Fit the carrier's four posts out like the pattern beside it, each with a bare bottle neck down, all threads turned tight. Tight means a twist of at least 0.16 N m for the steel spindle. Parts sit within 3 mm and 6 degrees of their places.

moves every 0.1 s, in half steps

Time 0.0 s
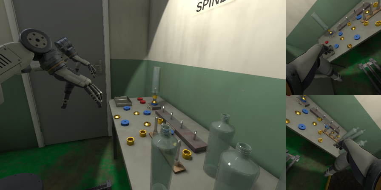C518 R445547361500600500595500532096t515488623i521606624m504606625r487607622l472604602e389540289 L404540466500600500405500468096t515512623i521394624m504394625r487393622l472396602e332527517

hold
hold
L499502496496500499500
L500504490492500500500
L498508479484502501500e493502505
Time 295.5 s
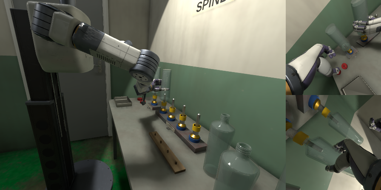C518 R543556475599501513487498599070t516504625i521592628m505586626r488586622l472588610e501512374 L494535524500600500401500486044t516483624i524424625m506423625r490460566l479461559e400481568

R496500498t499487499i500505499m500515500r500513500l500508497
R492504498t499480497i500510498m500521500r500515500l499514494
R480504496t500485498i500511497m499516500r500512500l500511495
R464502495t500494499r500508499l500508496
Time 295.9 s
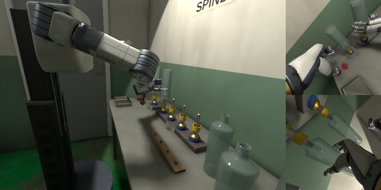C518 R541556475599501513487498599096t515487623i521600626m505605626r488602622l472598605e501512373 L494535524500600500401500486044t516483624i524424625m506423625r490460566l479461559e400481568

R440500493i500505498r500505499l499506497
R420500491i500503499l499505497
R398502484502500500500e490524492
R388502476506502500500e486530492
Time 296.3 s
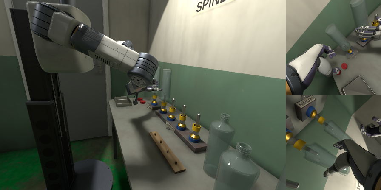C518 R527556473599501513487498599096t515487623i521604625m504606626r488607621l472602603e499515371 L494535524500600500401500486044t516483624i524424625m506423625r490460566l479461559e400481568

R389504464514502502500i500502499e482538482
R401504454522500506500e477544470
R427508445530500509500e475542456
R457508439536500511500e477532450
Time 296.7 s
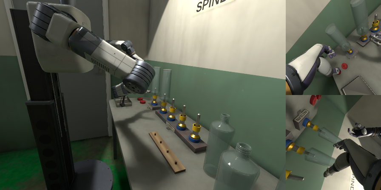C518 R510557466599502513487488598096t515487623i521602625m504607626r488607621l472602604e495523366 L494535524500600500401500486044t516483624i524424625m506423625r490460566l479461559e400481567

R485508444536502509500
R501508450532500509500
R511508456530500507500
R517508456530500509500
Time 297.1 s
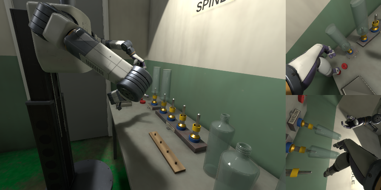C518 R507558455599506514489464593096t515487623i521602626m504607626r488607621l472602604e492526357 L494535524500600500401500486044t516483624i524424625m506423625r490460566l479461559e400481567

R521510452532500509500
R523510446536500511500e487504458
R529512433546502513500e483504454
R535514419556502515500e477506448
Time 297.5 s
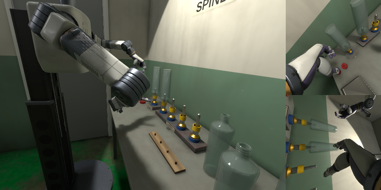C518 R512560445598510516493442581096t515487623i521602626m504607626r488607621l472602604e490527349 L494535524500600500401500486044t516483624i524424625m506423625r490460566l479461559e400481567

R542516407564502517500e471508443
R542518401568500517500e469508445
R544518399570500519500e469510451
R544520395572500519500e469510455
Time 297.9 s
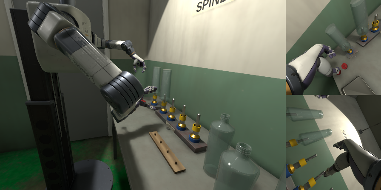C518 R520564427597514521502413550096t515487623i521602626m504607626r488607621l472602604e484528339 L494535524500600500401500486044t516483624i524424625m506423625r490460566l479461559e400481567

R544520397570500521500e469510459
R544520395572500521500
R544520397572500521500e455518459
R544520397572502519500
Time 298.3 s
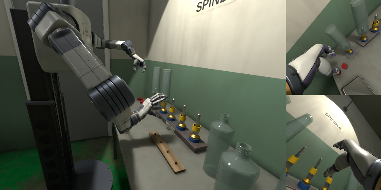C518 R528568408595516528515401507096t515487623i521602626m504607626r488607621l472602604e478530331 L494535524500600500401500486044t516483624i524424625m506423625r490460566l479461559e400481567

R544520397570502519500
R544520397570502519500
R544520397572500521500e477496470
R544520395572500521500e481492470
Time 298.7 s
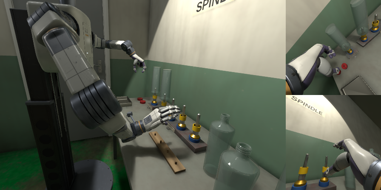C518 R536571388593514534527411463096t515487623i521602626m504607626r488607621l472602604e471532324 L494535524500600500401500486044t516483624i524424625m506423625r490460566l479461559e400481567

R544520397572500521500e483488470
R544520395572502519500e481486470
R544522397572502521500e481484470
R542522399570500519500e483480468
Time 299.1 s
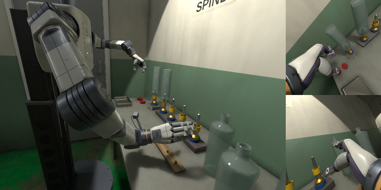C518 R545575369591509540537441428096t515487623i521602626m504607626r488607621l472602604e468529319 L494535524500600500401500486044t516483624i524424625m506423625r490460566l479461559e400481567

R540520403566500519500
R538518411562500517500
R533516421556502517500
R529514435548500515500
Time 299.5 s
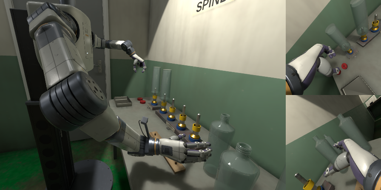C518 R552578352590503543542479412096t515487623i521602626m504607626r488607621l472602604e465526313 L494535524500600500401500486044t516483624i524424625m506423625r490460566l479461559e400481567

R531510451536500511500
R537508471526500508500
R542504493514500506500e520498512
R544502507
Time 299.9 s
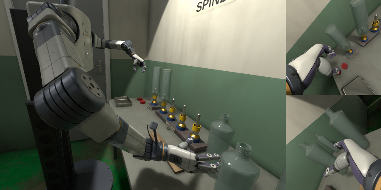C518 R559580346590500543543499410096t515487623i521602626m504607626r488607621l472602604e465524312 L494535524500600500401500486044t516483624i524424625m506423625r490460566l479461559e400481568

R532500511502500500500
hold
hold
hold
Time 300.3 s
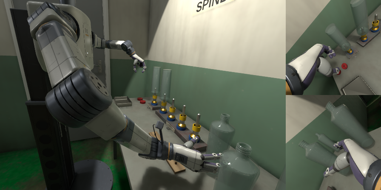C518 R563580347590500543543500410096t515487623i521602626m504607626r488607621l472602604e467525314 L494535524500600500401500486044t516483624i524424625m506423625r490460566l479461559e400481567

hold
R520500510t500505502i500498500m500495500r500494500l500495503
R538502519500502502500
R552500525r500494500l500495503
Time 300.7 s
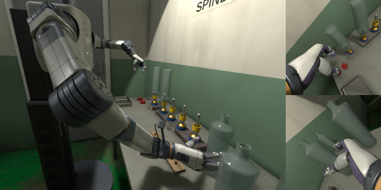C518 R564580348590500543543500410096t516490624i521599626m504604626r488604621l473599605e469525316 L494535524500600500401500486044t516483624i524424625m506423625r490460566l479461559e400481568

R548500521t499506501m500496500r500494500l500495502
R536500517t499506500m500496499r500494500l500496502
R524500510i500507498m500496500r500494500l500498501
R512500504t500503500i500508498m500495500r500494500l500492501
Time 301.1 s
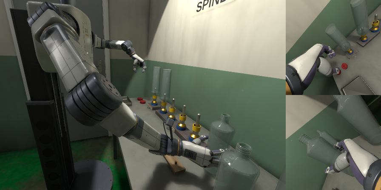C518 R573580352591500542542500409085t515498625i521596627m504598625r488595621l473592608e472527321 L494535524500600500401500486044t516483624i524424625m506423625r490460566l479461559e400481567

Rt500504500m500495500r500494500l500495501
Rt500505500m500495500r500494500l500494500
Rm500495500r499494500l499500500
Rt500504500m500495500r499494500
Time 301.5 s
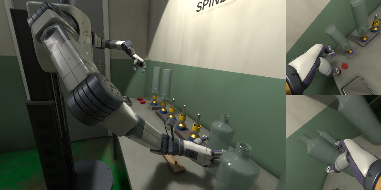C518 R574580352591500542542500409080t515502625i521603625m504592625r488588621l473586609e472528321 L494535524500600500401500486044t516483624i524424625m506423625r490460566l479461559e400481568

Rt500504500m500495500r500494500l500501500
Rt500504500m500495500r500500501
Rt500499500m500495500
Rm500495500r500501500
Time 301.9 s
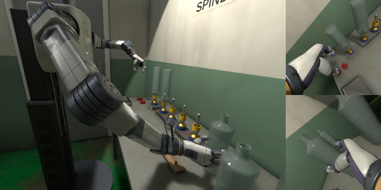C518 R574580352591500542542500409076t515505624i521603625m504587625r487587622l473587609e472528321 L494535524500600500401500486044t516483624i524424625m506423625r490460566l479461559e400481568

R500500500t500506500i500498501m500499500r500503500l500504500
Rt501522499i500490503m500495499l500505499
Rt502537495i500482504m500491499
Rt503538493i500481503m500488498r500498500l500499500
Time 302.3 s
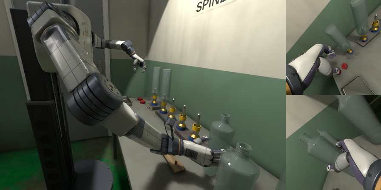C518 R574580352591500542542500409067t515510625i521596627m504589625r487590622l473590609e472528321 L494535524500600500401500486044t516483624i524424625m506423625r490460566l479461559e400481568

Rt502535492i500483502m501480497r500494500l499499501
Rt502535492r501493500
R502502498
Rt502536492i499487501r500494500l500499500
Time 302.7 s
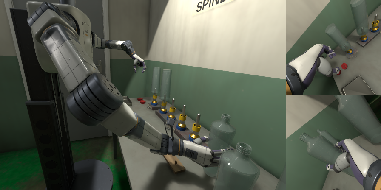C518 R574580352591500542542500409065t516510625i521592628m504588626r488588622l472589609e472528322 L494535524500600500401500486044t516483624i524424625m506423625r490460566l479461559e400481568

hold
hold
R500484500e504486490
R500464500500500500500t500537492i500490501l500501500e502474478
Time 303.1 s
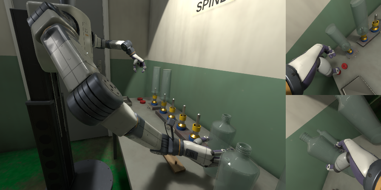C518 R574580352591501542542500409064t516510625i520591628m504587626r487587622l473588609e473527321 L494535524500600500401500486044t516483624i524424625m506423625r490460566l479461559e400481568

R500434500498500498500e499462466
R500414504496500496500e495458462
R498390512490500494500e493452460
R496384520484500492500e495452464
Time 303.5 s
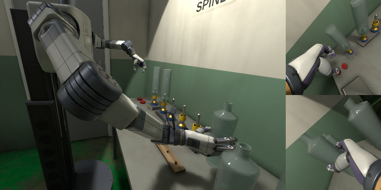C518 R574566353591500542542497409064t514510625i520591628m504588626r487588622l472589609e472520315 L494535524500600500401500486044t516483624i524424625m506423625r490460566l479461559e400481568

R493388532474500488500e498460474
R491408540466500483500e506476490
R491438542464498483500
R493462540468498483500
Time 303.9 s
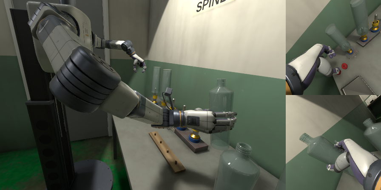C518 R572549359591501542541476412064t514510625i520591628m504588626r487588622l473589609e472514312 L494535524500600500401500486044t516483624i524424625m506423625r490460566l479461559e400481568

R493480536470500485500
R491486538470500485500
R491488540466500483500
R489488546460500481500
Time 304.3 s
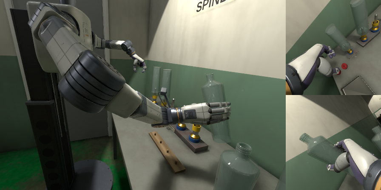C518 R571546366591500542538455419064t514510625i520591628m504588626r487588622l473589609e474516314 L494535524500600500401500486044t516483624i524424625m506423625r490460566l479461559e400481568

R487486556452500477500e524506526
R485482566442500475500
R485478576435500471500
R485478580431500469500
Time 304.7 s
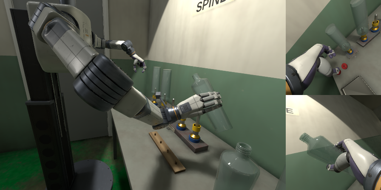C518 R568543378591501542528425440064t515510625i520591628m504587626r487588622l473589609e479517319 L494535524500600500401500486044t516483624i524424625m506423625r490460566l479461559e400481568

R483478582429500467500e528494526
R482478584429498467500e530486525
R482478584429500467500e528480521
R482478584429500467500e524476514
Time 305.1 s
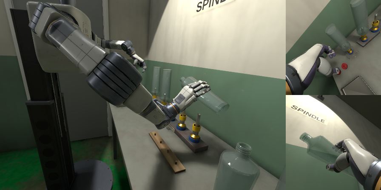C518 R565539393591500542509402481064t516510625i520591628m504587626r487587622l473589609e484515324 L494535524500600500401500486044t516483624i524424625m506423625r490460566l479461559e400481568

R481480582429500467500e522472510
R480478584427498467500t500538491m500483497r501497500e524464508
R483478582427500469500e522460504
R483478582427500469500e522456504
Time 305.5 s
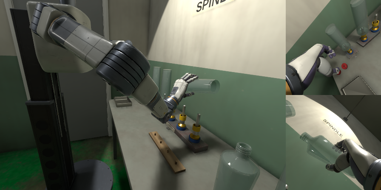C518 R562536409591500541487405527064t517510625i520591628m503587625r487587622l473589609e488510326 L494535524500600500401500486044t516483624i524424625m506423625r490460566l479461559e400481568

R483478582429500469500t498538491m501483497e522452504
R483478582429500467500e522448506
R483478582427500467500e522448508
R483478582427500469500e520446508
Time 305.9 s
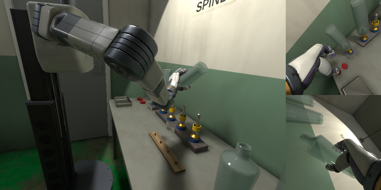C518 R559532424591499541470432566064t517510625i521591628m504587625r488587622l473589609e492501328 L494535524500600500401500486044t516483624i524424625m506423625r490460566l479461559e400481568

R481478578431498471500t496537491i500491501e520448512
R483478572437498471500e520452516
R487482560446500475500e518458518
R489486550454500479500r500495500
